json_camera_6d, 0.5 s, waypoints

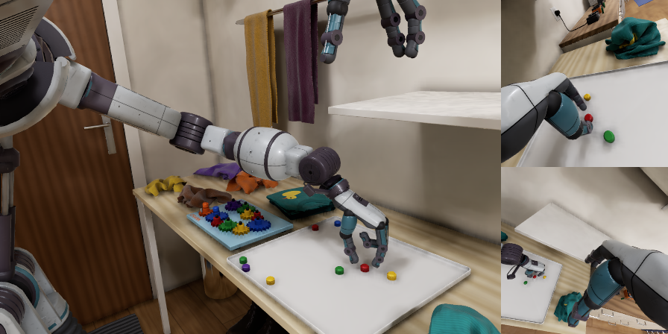R 182 -183 581, 8 96 27, 92 -17 35, 119, tips 21 -14 152, 30 130 154, 6 130 155. L 281 223 920, 5 98 19, -90 -4 44, 16, tips 21 -33 153, 23 -84 155, 8 -54 93. Camera 518, -8 -96 -26
{"right": {"position": [0.182, -0.183, 0.581], "rotation": [-0.380, -0.216, 0.899, 0.921, -0.174, 0.347], "gripper": 0.119, "thumb": [0.021, -0.014, 0.152], "index": [0.030, 0.130, 0.154], "middle": [0.006, 0.130, 0.155]}, "left": {"position": [0.281, 0.223, 0.920], "rotation": [-0.437, 0.198, -0.877, -0.898, -0.038, 0.439], "gripper": 0.016, "thumb": [0.021, -0.033, 0.153], "index": [0.023, -0.084, 0.155], "middle": [0.008, -0.054, 0.093]}}

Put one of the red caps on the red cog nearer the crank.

{"right": {"position": [0.182, -0.183, 0.581], "rotation": [-0.380, -0.216, 0.899, 0.921, -0.174, 0.348], "gripper": 0.119, "thumb": [0.021, -0.014, 0.152], "index": [0.030, 0.130, 0.154], "middle": [0.006, 0.130, 0.155]}, "left": {"position": [0.283, 0.238, 0.924], "rotation": [-0.437, 0.199, -0.877, -0.898, -0.037, 0.439], "gripper": 0.016, "thumb": [0.021, -0.032, 0.153], "index": [0.023, -0.083, 0.155], "middle": [0.008, -0.054, 0.093]}}
